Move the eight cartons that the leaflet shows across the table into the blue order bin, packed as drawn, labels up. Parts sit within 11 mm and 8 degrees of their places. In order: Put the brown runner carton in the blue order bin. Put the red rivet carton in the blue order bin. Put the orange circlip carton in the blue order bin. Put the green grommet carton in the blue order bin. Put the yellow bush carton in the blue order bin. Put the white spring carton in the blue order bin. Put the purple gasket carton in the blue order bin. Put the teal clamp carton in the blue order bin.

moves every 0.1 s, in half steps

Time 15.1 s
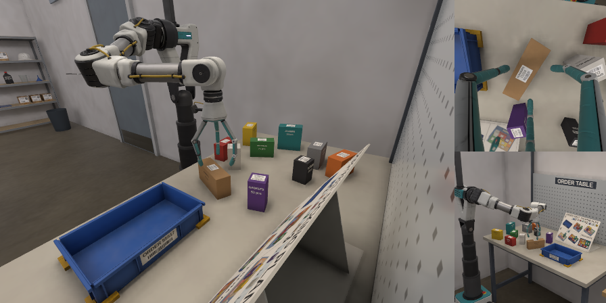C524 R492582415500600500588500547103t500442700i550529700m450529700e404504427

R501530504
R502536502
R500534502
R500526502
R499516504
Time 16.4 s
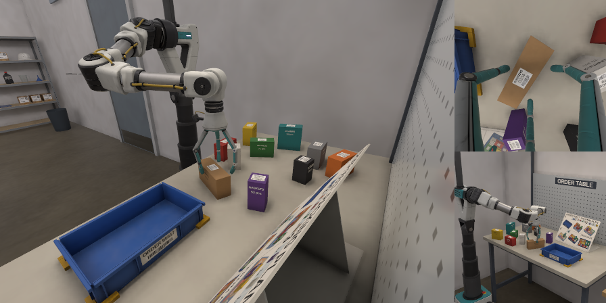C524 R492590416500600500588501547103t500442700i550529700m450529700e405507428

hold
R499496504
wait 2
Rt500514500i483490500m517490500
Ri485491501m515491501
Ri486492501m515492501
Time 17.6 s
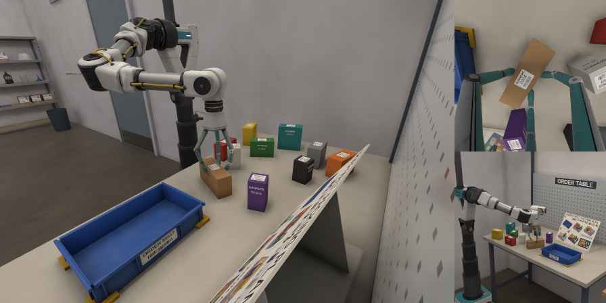C524 R492590416500600500588500547056t500455699i524517701m476516701e404507428

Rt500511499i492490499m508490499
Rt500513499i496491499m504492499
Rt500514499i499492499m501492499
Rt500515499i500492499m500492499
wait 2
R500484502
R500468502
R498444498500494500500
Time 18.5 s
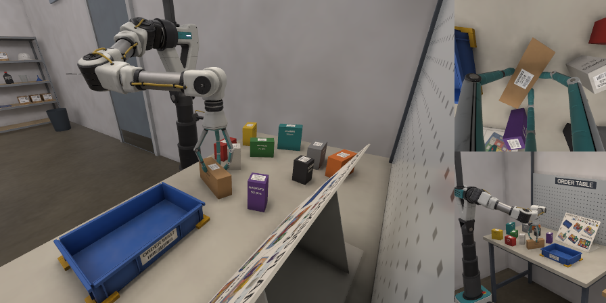C524 R492589416500600500588500547054t500454700i523516702m477515702e404507428

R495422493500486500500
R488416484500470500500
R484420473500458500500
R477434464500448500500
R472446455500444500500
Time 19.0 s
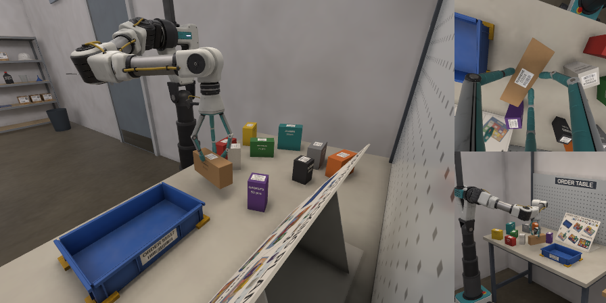C524 R490574412500600500577500564046t500462699i523511701m477511701e402501426

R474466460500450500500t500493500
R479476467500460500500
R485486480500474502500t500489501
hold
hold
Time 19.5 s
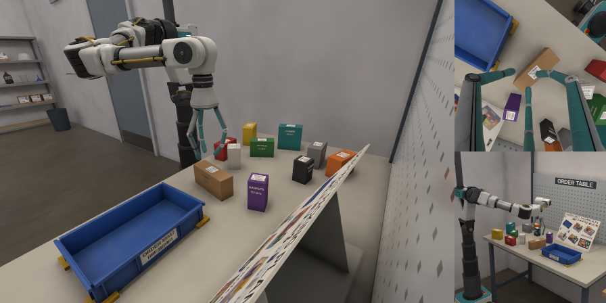C524 R486570405500600500558500581048t500455699i522507701m478507701e399497425

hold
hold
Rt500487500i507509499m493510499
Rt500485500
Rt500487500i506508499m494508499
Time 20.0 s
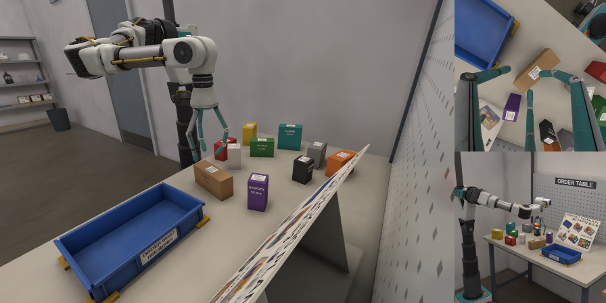C524 R486570405499600500558500582068t500442700i528515700m472516700e399497425

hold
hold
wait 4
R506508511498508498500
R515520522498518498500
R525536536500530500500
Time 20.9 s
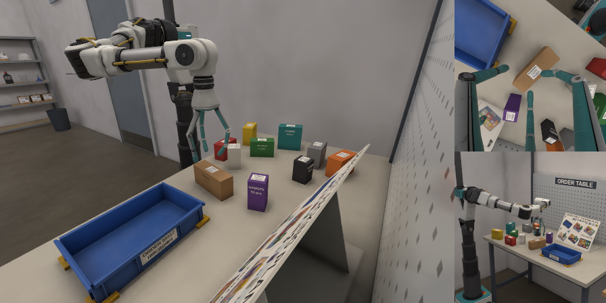C524 R487572406500600500562500579072t500440700i529517699m471517700e400498425

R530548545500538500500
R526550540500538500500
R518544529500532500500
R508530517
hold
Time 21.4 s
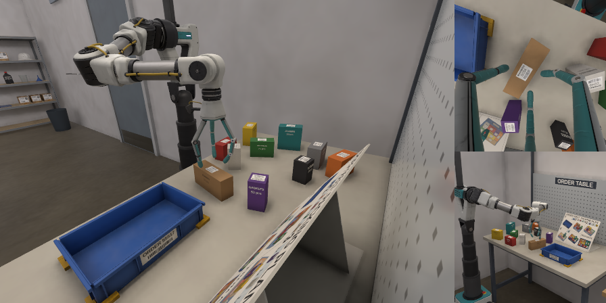C524 R491581412500600500577500564072t500440700i529517699m471517700e403503426

hold
hold
hold
R499508504
R499520504
R499534504
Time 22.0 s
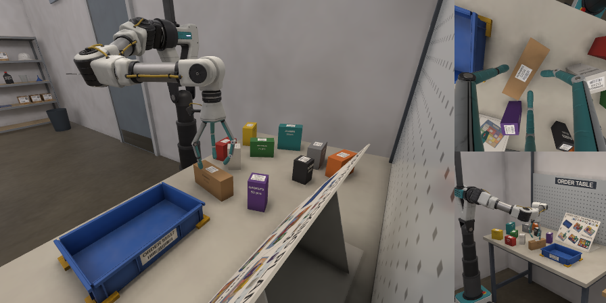C524 R491582412500600500577500563072t500440700i529517699m471517700e403504427

R500540502498500500500
R500538502
R500530502
hold
R499508504
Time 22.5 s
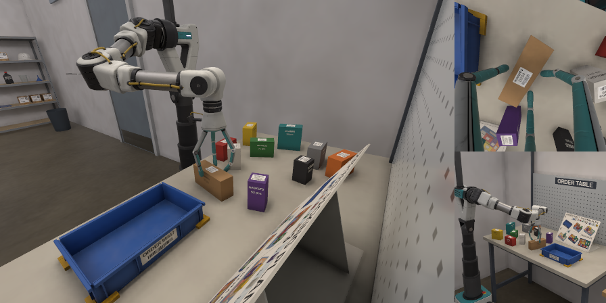C524 R491589412500600500577500563072t500440700i529517699m471517700e404507428

hold
hold
hold
Rt500513500i489493500m511493500
Rt500519500i489494500
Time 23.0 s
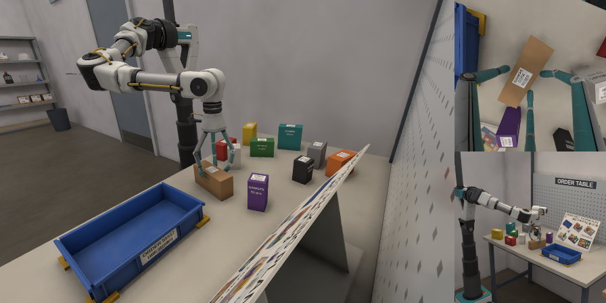C524 R491590412500600499577500563059t500447700i524514700m476514700e404507428

Rt500518500i489494500m511494500
Rt500514500i492495500m508495500
Rt500519498i489492499m512492498
Ri489489498m512489497
Ri488486496m513486495
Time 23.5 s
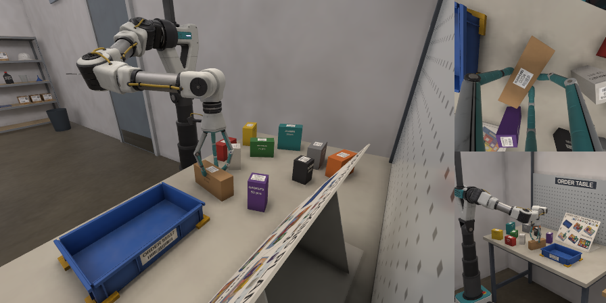C524 R491590412500600499577500563046t500452700i516513701m485513701e404507428

Ri489483494m512483494
Ri491481494m510481494
hold
hold
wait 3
R500484502
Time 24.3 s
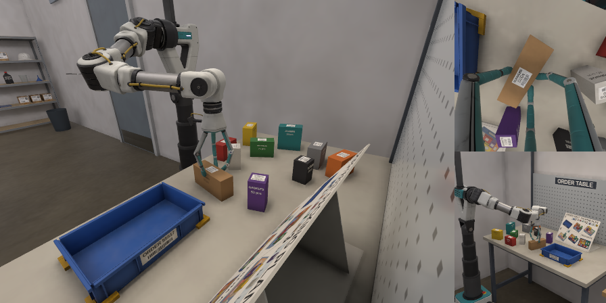C524 R491590413500600500577500563045t500449700i516510700m485510700e404507428

R498468502
R496444497500494500500
R495424493500486500500e487466490
R490416484500472500500e488460488
R483420475500460500500
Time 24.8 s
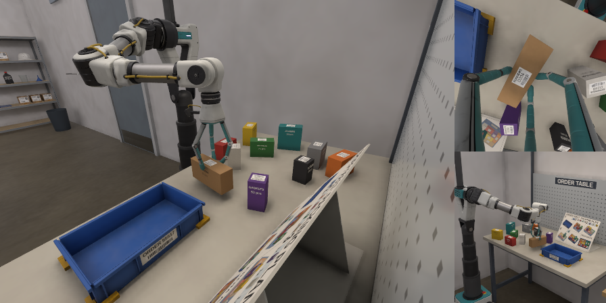C524 R490581411500600500573500568045t500449700i516509700m485509700e402502426

R475432466500452500500
R472444459500448500500
R473456462500454500500
R478468468498462500500
R487480482498476502500
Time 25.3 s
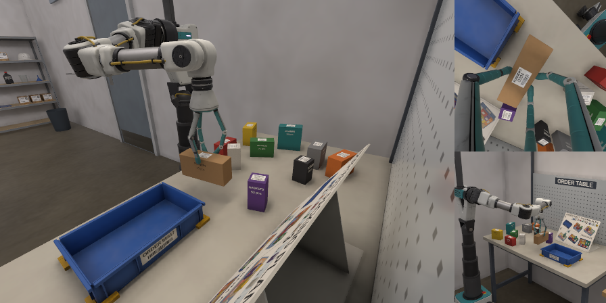C524 R485571403501600500548499588045t500449700i516509700m485509700e399497425

hold
hold
hold
hold
R493490493500490500500
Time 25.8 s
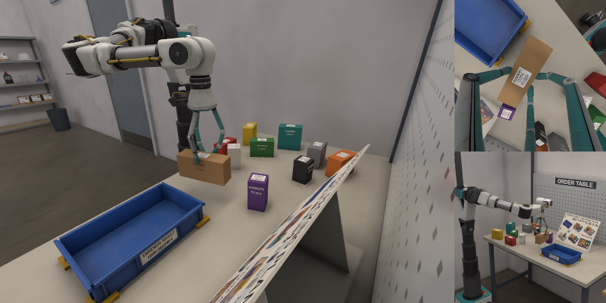C524 R484570402500600500543500590045t500449700i516509700m485509700e398496425

R485488480500478500500
R472484457498462500500
R462482442498448500500
R454478430498436500500
R449476424498430500500
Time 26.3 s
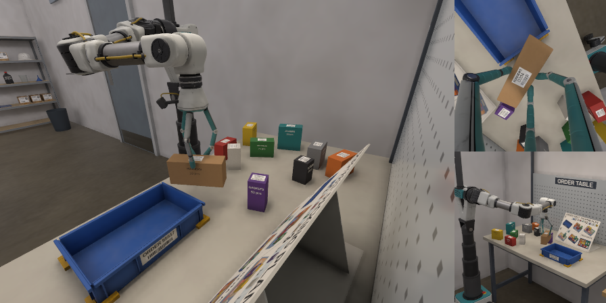C524 R478568392500600500514500599045t500449700i516509700m485509700e396494425

R447476419498428500500
R447476419498426500500
R447478419498426500500
R445480419498426500500
R446484417498426500500
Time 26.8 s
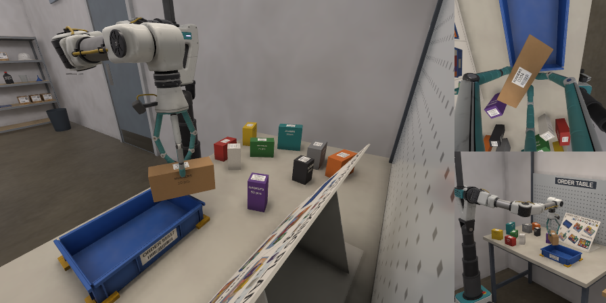C524 R468565375500600500465500594045t500449700i516509700m485509700e393491425

R446488417496426499500
R449500424496428499500
R453512432496432499500
R467522451498442500500
R478526470498456500500
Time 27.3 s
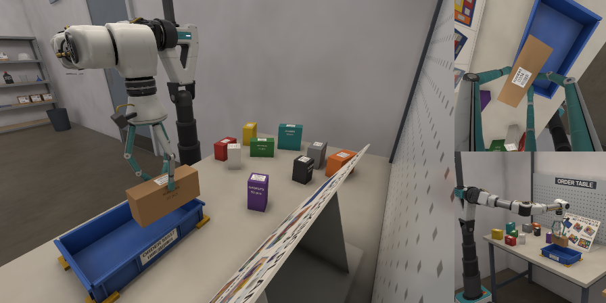C524 R459568360500600500427500568045t500449700i516509700m485509700e395490424

R490518488498472500500
hold
hold
R499494504
hold
hold
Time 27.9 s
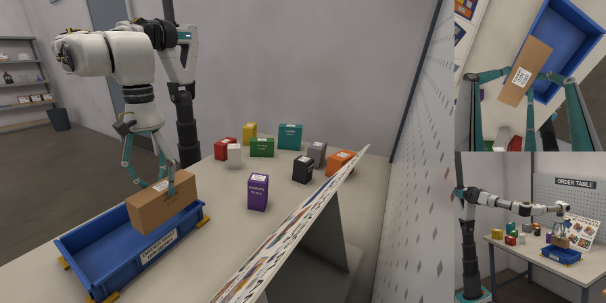C524 R458570359500600500421500561045t500449700i516509700m485509700e396491424

R501496504498500498500
R502500502496502497500
R502510502
R500518502
R499530504
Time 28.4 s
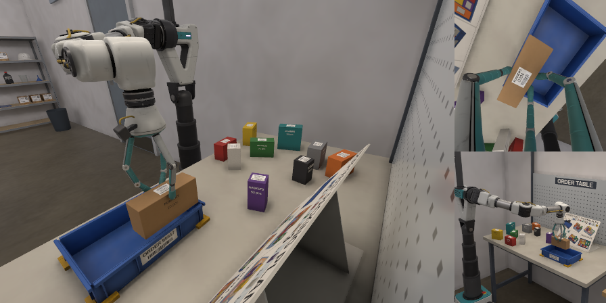C524 R458573358501600499421502562045t500449700i516509700m485509700e396492425

R499540504
R501550504
R499554504
R499552504
R499544504
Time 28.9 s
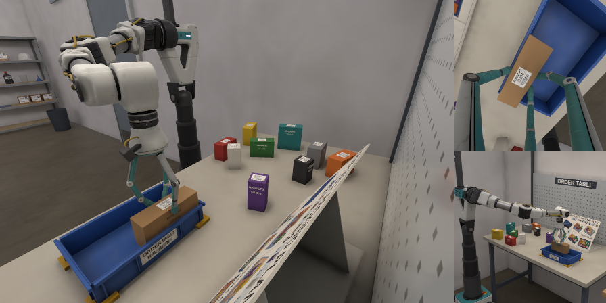C524 R458584358501600499421502562045t500449700i516509700m485509700e397496425

R499532506
R499520504
R499510504
hold
hold
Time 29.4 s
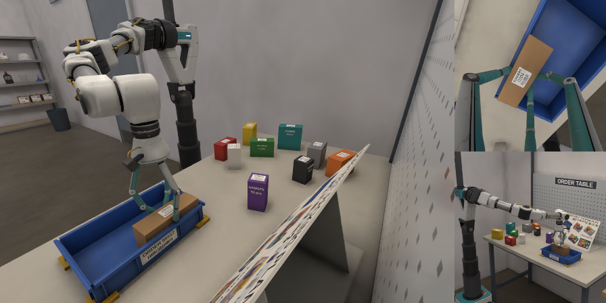C524 R458589358501600499421502562045t500449700i516509700m485509700e399498426

hold
Rt500482499i511506500m490506500
Rt500479499i510506499m491505499
Rt500479499
R499498504t500494500i511507500m489507500
Rt500507500i505503500m493504500
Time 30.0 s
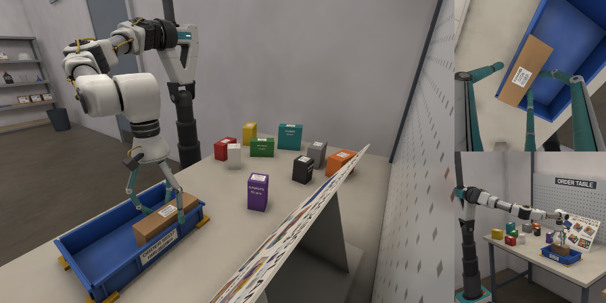C524 R459588358501600498421502562075t500428699i527515700m475515699e399498426

Rt500510500i502502500
Rt500508500m499500500
Rt500504500m501499500
Ri499499500
hold
Rt500501500
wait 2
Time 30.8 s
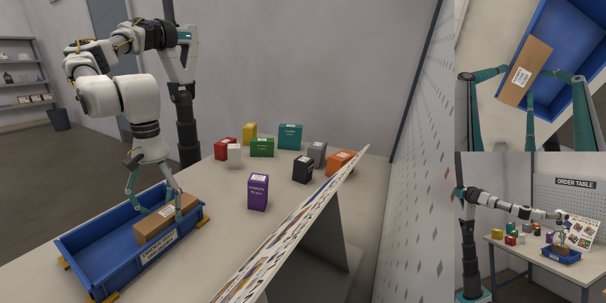C524 R459589358501600498421502562072t500439699i529517700m471517699e399499426

R499480504
R501464508500498500500
R508450526500494500500
R515448547500484500500
R523456566500468500500
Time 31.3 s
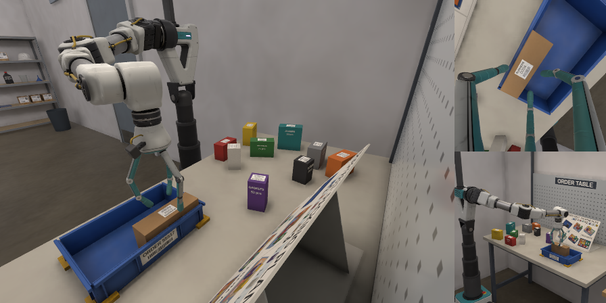C524 R460582362501600498418502558072t500440699i529517700m471517699e396496425

R529466579500450500500
R533474588500436500500
R535480594502428500500
R536482600502424500500
R535486602502422500500
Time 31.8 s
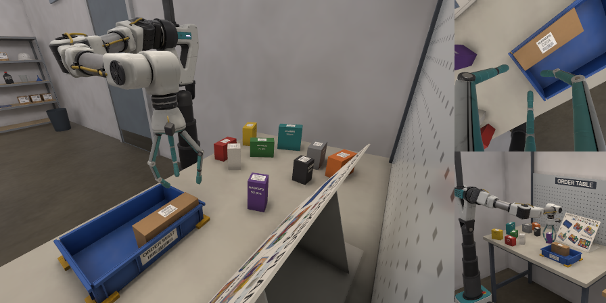C524 R467578379502600499401502517072t500440699i529517700m471517699e389494426

R537486603502420500500
R537488603500420500500
R539488603500420498500
R537490603500420498500
R538490601502420500500
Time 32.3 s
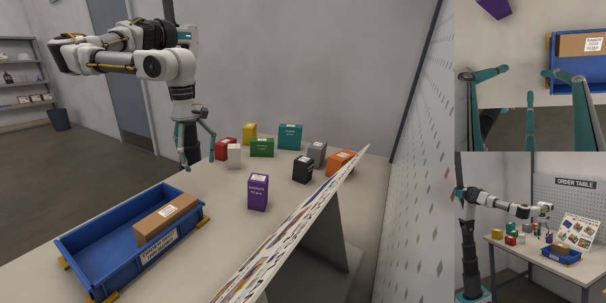C524 R474576399503600499407502462072t500440699i529517700m471517699e388494427

R538490601502420500500
R540492601500420500500e517500496
R539492603500422500500
R537492603500422500500
R537492603500422500500
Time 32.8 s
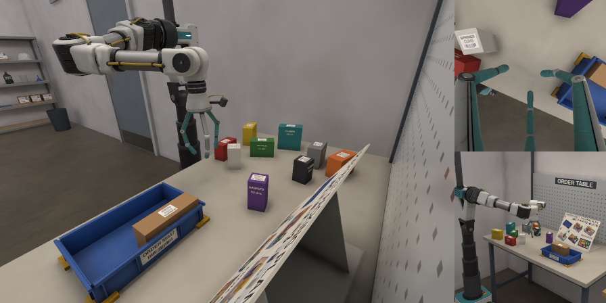C524 R481575419502600500441501420072t500440699i529517700m471517699e391495426

R538492601500420500500
R538492601500420500500
R537494603500420500500
R537494603500420500500
R539496603500420500500
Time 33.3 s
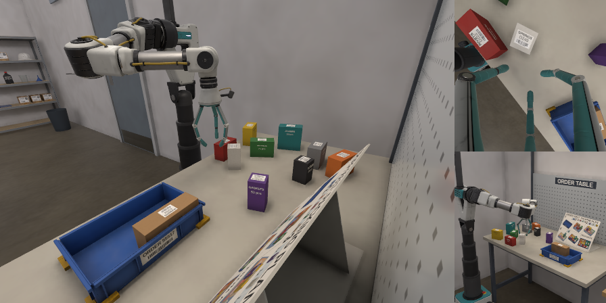C524 R489574439502600501492501400072t500440699i529517700m471517699e399497425

R537496603500422502500
R537500603500422502500
R537500603500422500500
R537504603498420500500
R538508601498420500500
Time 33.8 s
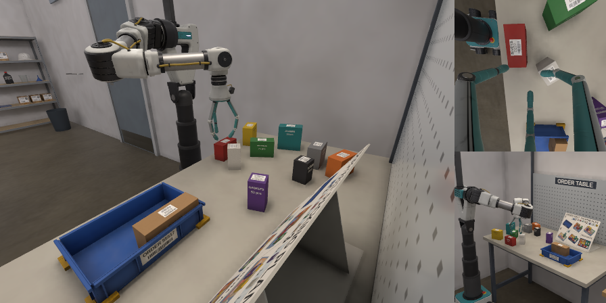C524 R496575458500600500545500411072t500440699i529517700m471517699e412500425

R536514598498422500500
R533522590500428500500
R526528571500438500500
R517530551500452500500
R510522528500470500500
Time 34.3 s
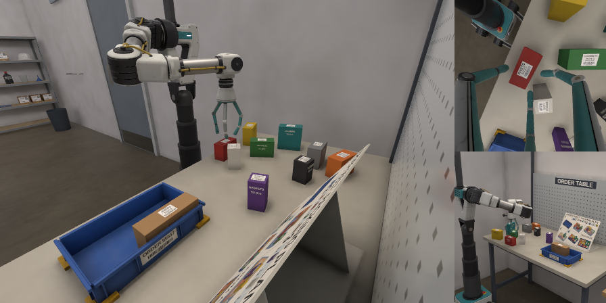C524 R502580473500600500579500439072t500440699i529517700m471517699e425504428

R504512515
R501504506500494500500
hold
hold
hold
R501508504
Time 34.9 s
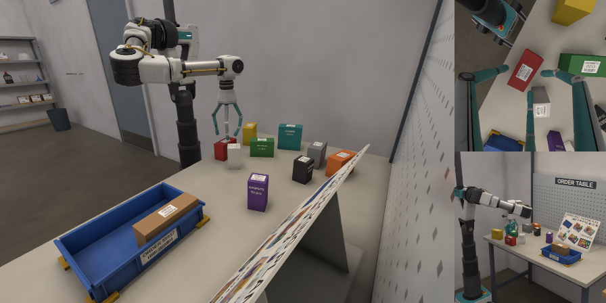C524 R502581474500600500582500442072t500440699i529517700m471517699e427505428

R501520504
R503534505
R502542502500502500500
R502540502
R500532502
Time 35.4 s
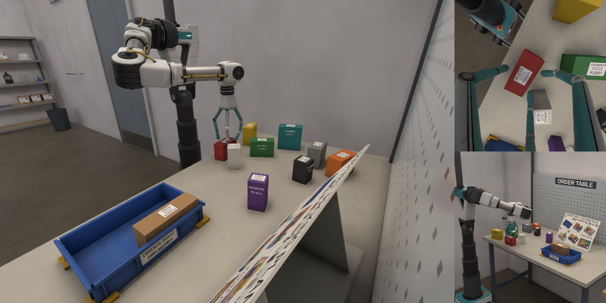C524 R503587474500600500581500442072t500440699i529517700m471517699e427507429

R499520504
hold
hold
hold
hold
Rt500519500i489494500m511494500
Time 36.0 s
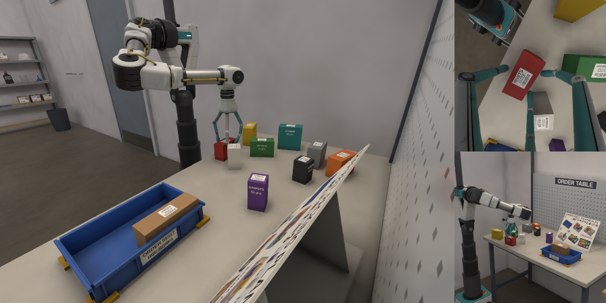C524 R503590474500600500581500442072t500440699i529517700m471517699e427509430

hold
Rt500516500i489494500m511494500
Rt500515499i490494499m509493499
Rt500518498i489491498m510491499
Ri491491498m510489498
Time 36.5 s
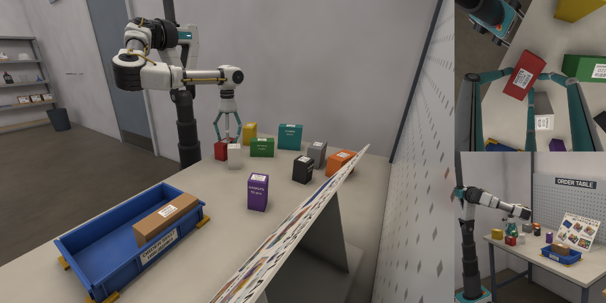C524 R502590474500600500581500442049t500452700i517513701m482513701e427509430

Ri495491499m510486498
Ri496491499m511482495
Rm511480494
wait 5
R499500504
hold
hold
R500484502
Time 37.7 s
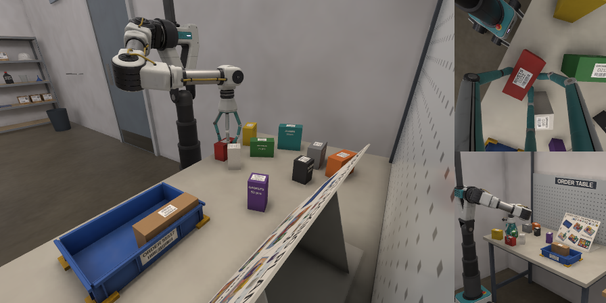C524 R503590474500600500581500442047t500451700i518512701m483511701e427509430

R494468499500502500500
R474450484500512500500
R452442467500524500500
R432444454500540502500
R427454447500550502500
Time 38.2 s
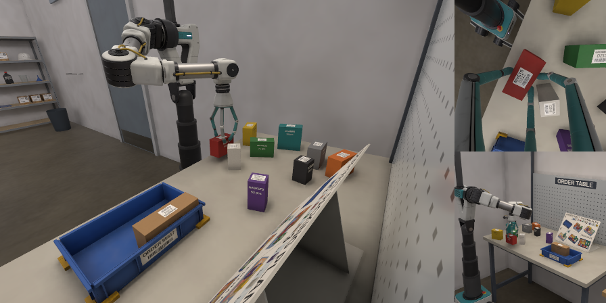C524 R497583470500600500575500433048t500451700i518512702m483511701e419505427

R436466452500550502500
R451478462502542502500
R469486477500526500500
hold
hold
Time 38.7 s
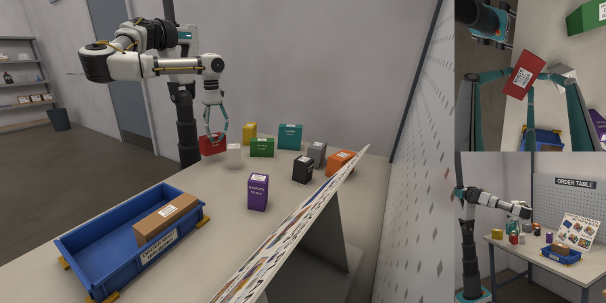C524 R487579462500600500555500417048t500451700i518512702m483511701e407501426

R499494504500502502500
hold
hold
hold
R492494489500510500500
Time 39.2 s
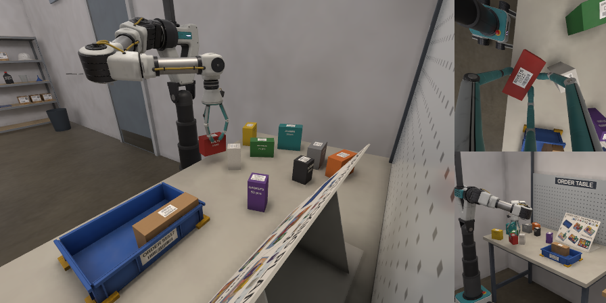C524 R487579462500600500555500416048t500451700i518512702m483511701e407501426

R482490473500522500500
R465486448500540500500
R454482430502556500500
R444480415502568500500
R437480406500576500500
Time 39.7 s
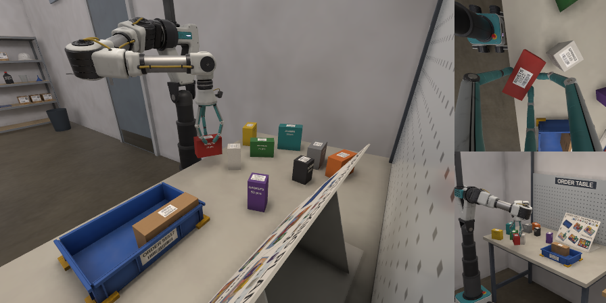C524 R481577452500600501530501405048t500451700i518512702m483511701e397498426

R436478402500578502500
R434478401500580502500
R436476400500580502500
R434478401500580502500
R436476400498580500500
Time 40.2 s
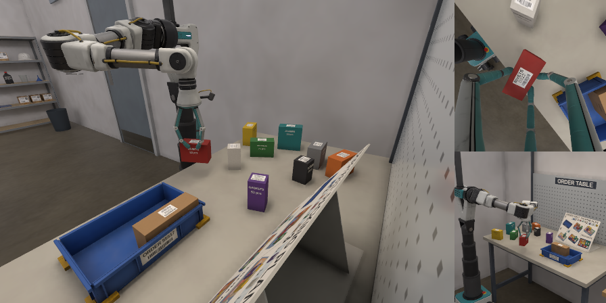C524 R468574431500600501476501403048t500451700i518512702m483511701e381491428

R434478399498582500500
R436476400498582500500
R434476401500580502500
R434478401500580502500
R436476402500580500500
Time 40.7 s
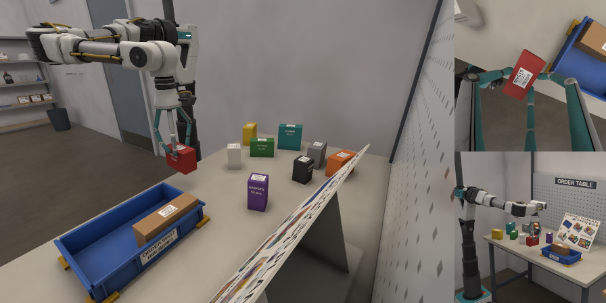C524 R455571411499600501428500431048t500451700i518512702m483511701e370486431

R434478399498580500500
R436478400498580500500
R434478399498580500500
R436480400500580500500
R434480401500580500500e498492500
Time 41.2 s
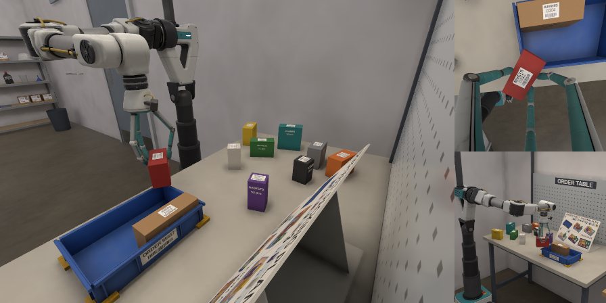C524 R443567390500600501402500479047t500451700i518512702m483511701e366483433

R434484401500580502500e505492497
R434486401498582502500
R436492402498580502500
R437498406498578500500
R442508413498572500500
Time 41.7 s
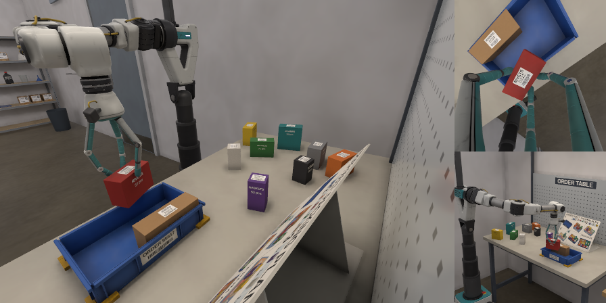C524 R430566369500600502406499534047t500451700i518512702m483511701e368483432

R455516433498560500500
R468522457498546502500
R483516479498528502500
hold
hold
